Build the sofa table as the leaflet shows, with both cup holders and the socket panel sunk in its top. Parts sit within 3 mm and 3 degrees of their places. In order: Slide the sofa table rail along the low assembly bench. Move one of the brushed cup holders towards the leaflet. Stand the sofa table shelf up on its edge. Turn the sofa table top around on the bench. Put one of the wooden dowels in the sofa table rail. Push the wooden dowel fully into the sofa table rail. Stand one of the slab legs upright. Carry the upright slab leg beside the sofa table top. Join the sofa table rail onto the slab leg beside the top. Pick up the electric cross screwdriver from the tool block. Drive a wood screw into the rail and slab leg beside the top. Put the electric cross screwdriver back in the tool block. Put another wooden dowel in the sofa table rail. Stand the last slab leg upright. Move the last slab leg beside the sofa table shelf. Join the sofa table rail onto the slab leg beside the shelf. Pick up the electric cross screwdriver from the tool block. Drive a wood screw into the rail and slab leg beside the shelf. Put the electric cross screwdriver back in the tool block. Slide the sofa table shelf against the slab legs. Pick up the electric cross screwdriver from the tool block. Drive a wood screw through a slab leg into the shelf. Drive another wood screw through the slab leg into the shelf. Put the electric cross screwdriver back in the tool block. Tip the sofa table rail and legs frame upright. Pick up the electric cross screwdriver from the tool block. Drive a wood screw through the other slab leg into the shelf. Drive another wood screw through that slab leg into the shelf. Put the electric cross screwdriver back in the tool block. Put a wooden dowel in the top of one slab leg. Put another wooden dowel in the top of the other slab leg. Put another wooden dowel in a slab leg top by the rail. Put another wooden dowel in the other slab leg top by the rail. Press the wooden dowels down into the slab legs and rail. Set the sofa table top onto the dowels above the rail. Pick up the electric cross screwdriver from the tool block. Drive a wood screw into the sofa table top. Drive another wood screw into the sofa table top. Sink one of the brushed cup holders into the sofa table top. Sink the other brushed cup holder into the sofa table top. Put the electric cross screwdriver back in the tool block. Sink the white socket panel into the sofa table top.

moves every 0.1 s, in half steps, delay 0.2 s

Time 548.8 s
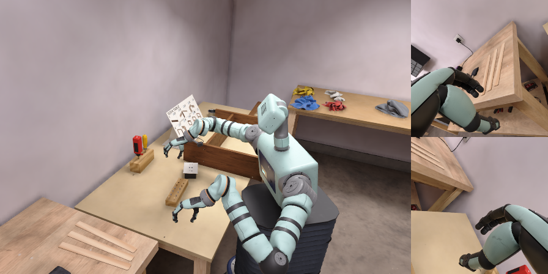C528 R461690553475597495405474481048t513509604i517569605m503570605e512678629 L483690446475597495595525519048t512491605i517430606m504431605e557686399

B522526519
B516519513
B509511508
hold
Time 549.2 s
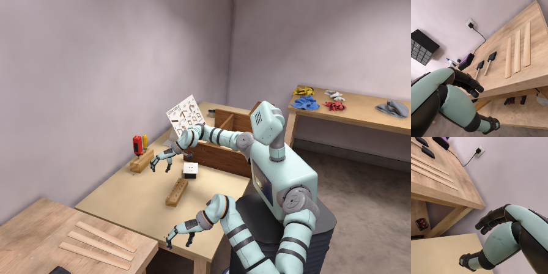C528 R450690525475597494407474474048t513509604i517569605m503570605e495678604 L480690419475597493593525526048t512491605i517430606m504431605e558685378

hold
hold
hold
hold
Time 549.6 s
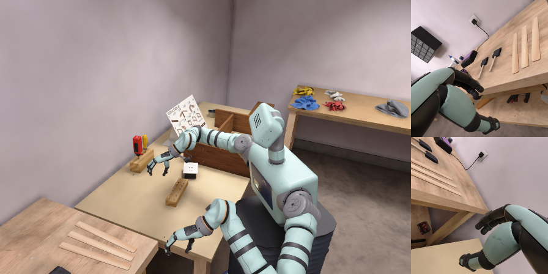C528 R449690520475597493407474473048t513509604i517569605m503570605e493678600 L481689415475597493593526528048t512491605i517430606m504431605e558685374

hold
hold
hold
hold
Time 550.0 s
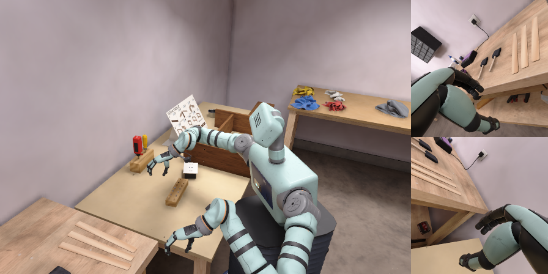C528 R449690520475597493407474472048t513509604i517569605m503570605e493678599 L480690415476597493593525528048t512491605i517430606m504431605e558686374

hold
R497498510500502500500t500496500i501505500m500504500
R493498523t500490500i501510500m500510500
R487498540500504500500t500489500i500511500m500511500
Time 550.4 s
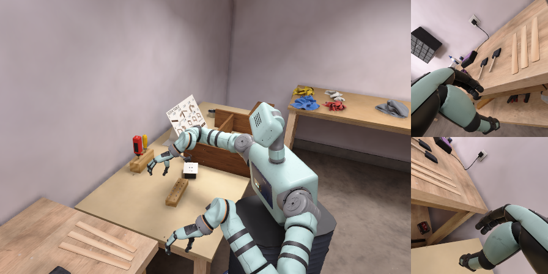C528 R449690520475597493407474473048t513509604i517569605m503570605e493678600 L480690415475597493593526528048t512491605i517430606m504431605e558686374

R480500556501508498500
R472502573501512498500
R465504588501514498500
R464504593499514497500i500501500
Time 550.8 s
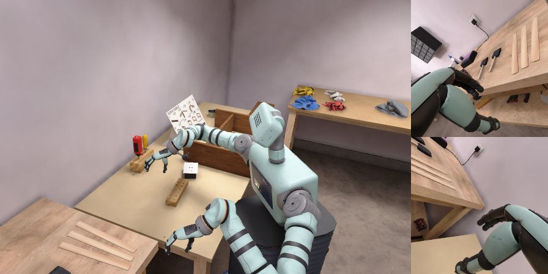C528 R445690529476597494406475476069t513498605i518580605m503581605e497677606 L480690415475597493593526528048t512491605i517430606m504431605e558686374

R463504595499512497500e543492537
R463502595501512498500
R463504595503514499500
R463504595503516499500
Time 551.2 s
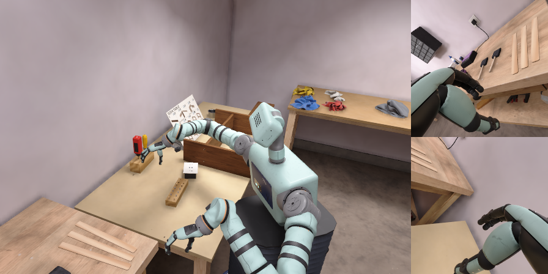C528 R437692549478597495404477485072t513497604i517582605m503581605e508674616 L480690415475597493593526528048t512491605i517430606m504431605e558686374

R463504595501514498500
R463502595501514498500
R463502595501514498500
R464504593501514498500e500512500
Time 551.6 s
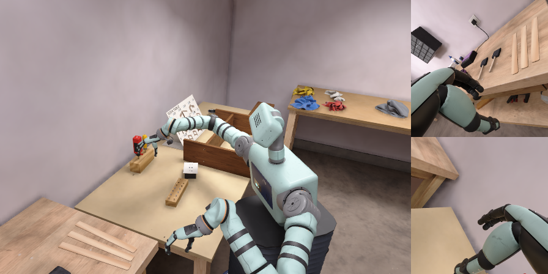C528 R428693570479598498402479495072t513497604i517582605m503581605e515671621 L480690415475597493593526528048t512491605i517430606m504431605e558686374

R463504595501516498500e493518496
R463504595501514498500
R464504593503514499500
R464504593503514499500
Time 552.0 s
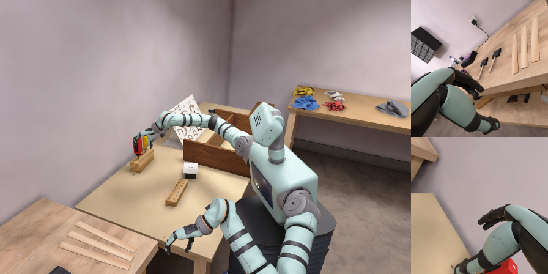C528 R419694592481598499402481506072t513497604i517582605m503581605e516671622 L480690415475597493593526528048t512491605i517430606m504431605e558686374

R464504591503514499500
R463504589501514498500
R463502587501514498500
R470502572503512499500
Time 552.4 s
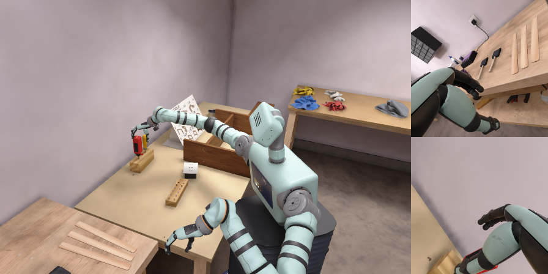C528 R410696614483599502403483516072t513497604i517582605m503582605e512674619 L480690415475597493593526528048t512491605i517430606m504431605e558686374

R477500558504510501500
R483498539502508501500
R491496522
R496496507
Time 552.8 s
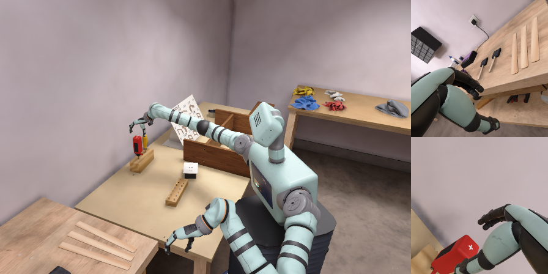C528 R403698632485599503404485525072t513497604i517582605m503582605e503675611 L480690415476597493593526528048t512491605i517430606m504431605e558686374

hold
hold
hold
hold
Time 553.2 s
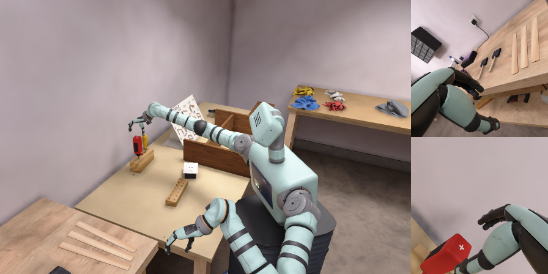C528 R401698635485599503405485526072t513497604i517582605m503582605e499674608 L480690415476597493593526528048t512491605i517430606m504431605e558686374

hold
R505494497
R506494496
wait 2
R503504497
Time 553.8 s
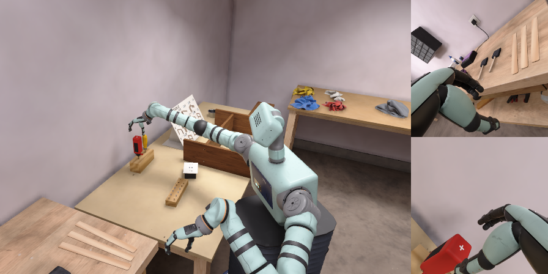C528 R402698635485599503405485526072t513497604i517582605m503582605e499674608 L480690415476597493593526528048t512491605i517430606m504431605e558686374

R503514497
R503526497
R503536499
R504540499
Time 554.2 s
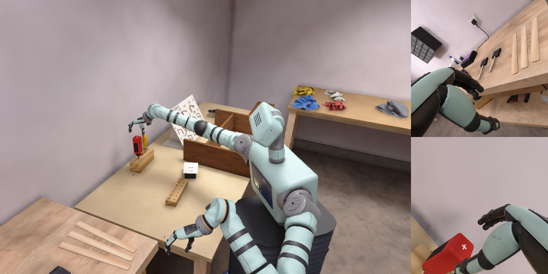C528 R401699634485599503405485526072t513497604i517582605m503582605e500675609 L480690415476597493593526528048t512491605i517430606m504431605e558686374

R505542497502502501500
R503538499
R503532499500500500500
R503526497
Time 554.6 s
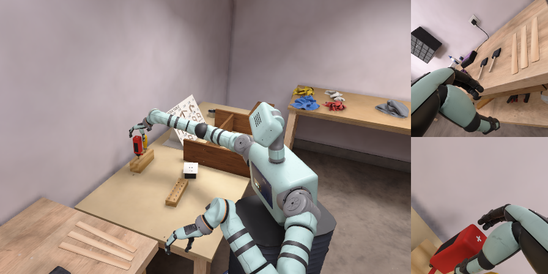C528 R402709634485599504405484527072t513497604i517582605m503582605e501679609 L480690415476597493593526528048t512491605i517430606m504431605e558686374

R505522497
R504514499
R503506499
R503500499
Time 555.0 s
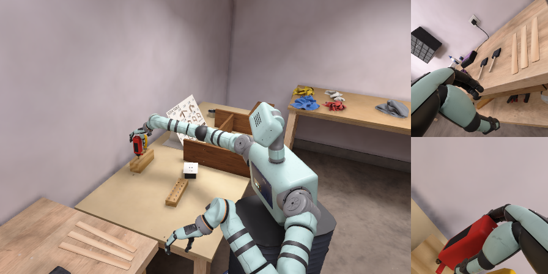C528 R401716634485599504405485527072t513497604i517582605m503582605e501683609 L480690415476597493593526528048t512491605i517430606m504431605e558686374

hold
hold
Rt500503500i500497500m500497500
Rt500505500i500495500m500495500
Rt500505500m500495500
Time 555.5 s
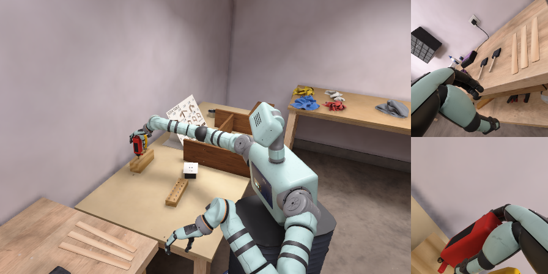C528 R401718635485599504405485527072t513497604i517582605m503582605e501683609 L480690415476597493593526528048t512491605i517430606m504431605e558686374

Rt500505500i500495500m500495500
Rt500505500i500495500m500495500
Rt500505500i500495500m500495500
Rt500504500i500495500m500495500
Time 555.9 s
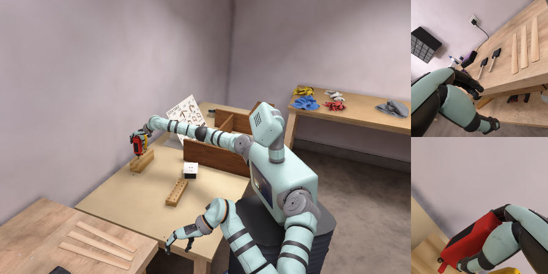C528 R401718635485599504405485527059t513503605i517575605m503575605e501683609 L480690415476597493593526528048t512491605i517430606m504431605e558686374

Rt500504500i501500500m500495500
Rt500504500i500502500m500495500
Rt500504500i500502500m500495500
Rt500504500m500495500
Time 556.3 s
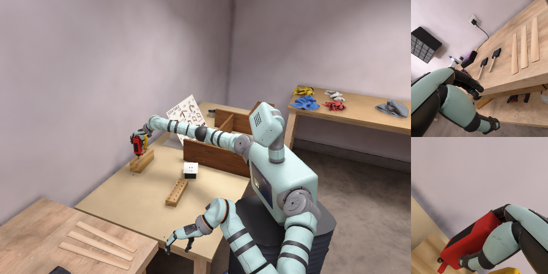C528 R401718635485599504405485527049t513508605i518572605m503569605e501683609 L480690415476597493593526528048t512491605i517430606m504431605e558686374

Rt500504500m500495500
Rt499500500m500495500
Rt500509499i500494500m500497499
Rt501519496i500487499m500495498
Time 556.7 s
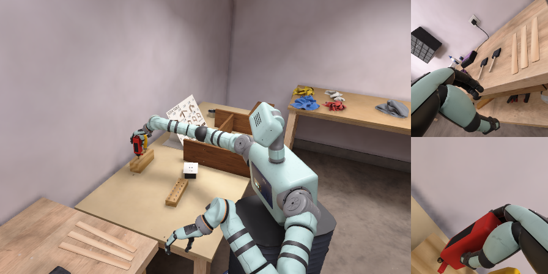C528 R401718635485599504405485527045t513512605i518573605m503564605e501683609 L480690415476597493593526528048t512491605i517430606m504431605e558686374

Rt502528493i500482498m501492497
Ri500488498m501491497
Rt502529492i500489499m501487497
Rt503529492m500487497
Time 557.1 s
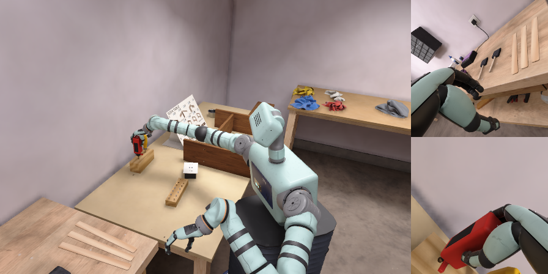C528 R401718635485599504405485527037t513514604i518564605m503564605e501683609 L480690415475597493593526528048t512491605i517430606m504431605e558686374

hold
hold
hold
hold
hold
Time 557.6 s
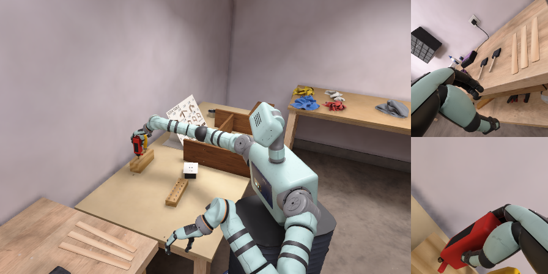C528 R401718635486599504405485527037t513514605i518563605m503563605e501683608 L480690415475597493593526528048t512491605i517430606m504431605e558686374

R502498501
hold
hold
R503488499
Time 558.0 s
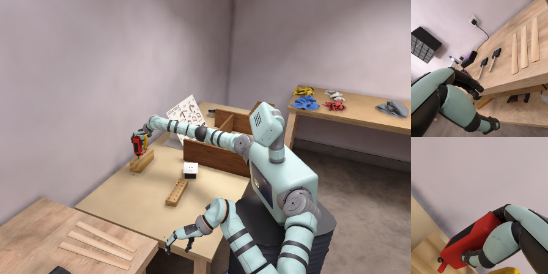C528 R401718635486599504405485527037t513513605i518563605m503563605e501683608 L480690415475597493593526528048t512491605i517430606m504431605e558686374

R503478499
R503460499
R503446499
R505436497
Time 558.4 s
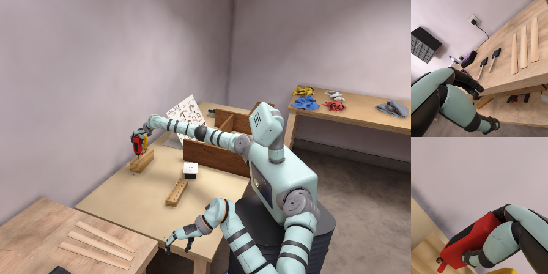C528 R401716635486599504405486527037t513513605i518563605m503563605e501682608 L480690415476597493593525528048t512491605i517430606m504431605e558686374

R508436496
R513440494
R525446489
R548454482
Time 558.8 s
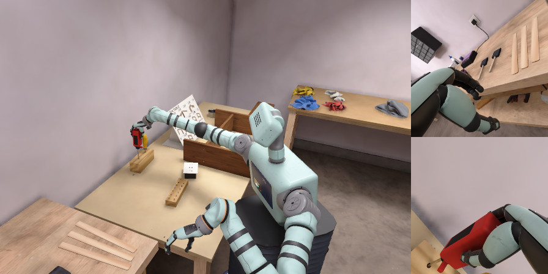C528 R402703634486599504405485527037t513514605i518563605m503563605e500677609 L480690415476597493593526528048t512491605i517430606m504431605e558686374

R563462474
R556472476
R542482482
R523490488
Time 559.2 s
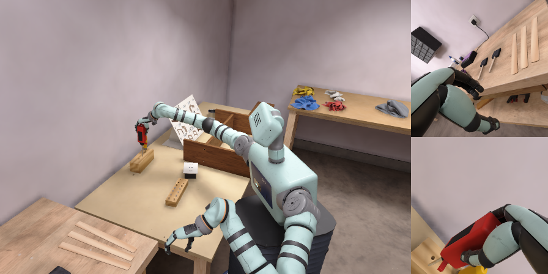C528 R411695631485599505405484527037t514514605i518563605m503563605e511674618 L480689415475597493593526528048t512491605i517430606m504431605e558686374

hold
hold
hold
hold
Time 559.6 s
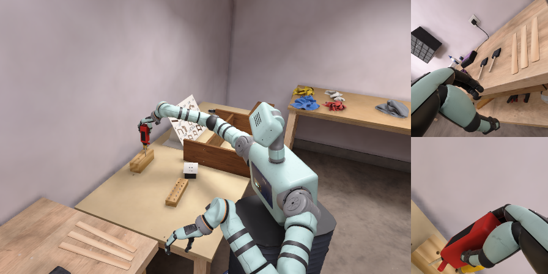C528 R415694629485599504405484527037t514514605i518563605m503563605e516672621 L480690415476597493593525528048t512491605i517430606m504431605e558686374

hold
R507492498
R507492498
hold
